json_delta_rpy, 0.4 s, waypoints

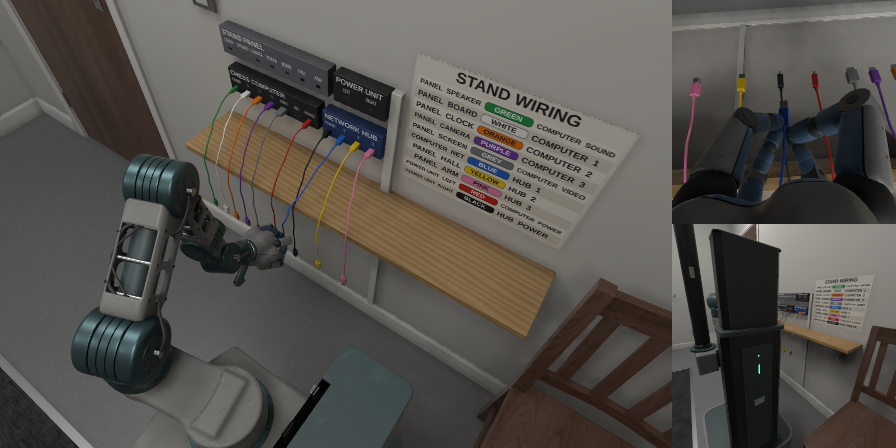R 310 -424 680, 3 -74 -67, 66 -49 57, 10, tips 0 -14 157, 21 0 125, 0 15 160, -14 0 160. Base. Camera -220 66 1693, 35 -50 -80, -82 -58 0

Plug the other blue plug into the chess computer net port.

{"arm": {"position": {"x": 14.5, "y": 5.8, "z": 112.8}, "rotation": {"roll": 3.6, "pitch": -16.7, "yaw": -19.4}, "grip": 0.00, "index": {"index_x": 0.1, "index_y": 0.0, "index_z": -0.1}, "middle": {"middle_x": 0.0, "middle_y": -7.2, "middle_z": -2.8}, "ring": {"ring_x": 7.1, "ring_y": 0.0, "ring_z": -3.3}}}
